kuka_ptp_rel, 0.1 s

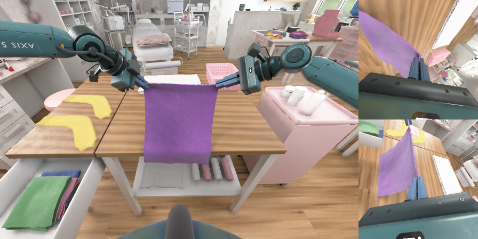R joints 81 52 -70 90 113 -51 102, 581 -144 1051, 38 76 -53, 80 1 60, 3. L joints 126 40 -124 98 -75 37 136, 580 123 1048, 53 -41 -74, 82 1 58, 3. Torso joints 343. Base. Head 0 40. Camera 114 0 1280, 77 0 -64, 0 -100 0

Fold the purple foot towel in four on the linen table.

R: PTP_REL {A1 -0.16, A2 -1.18, A3 -0.70, A4 -2.42, A5 0.92, A6 0.49, A7 -2.60}
R: GRIP(0.4)
L: PTP_REL {A1 -1.57, A2 -0.81, A3 0.32, A4 -1.99, A5 0.47, A6 -0.42, A7 -1.33}
L: GRIP(0.0)
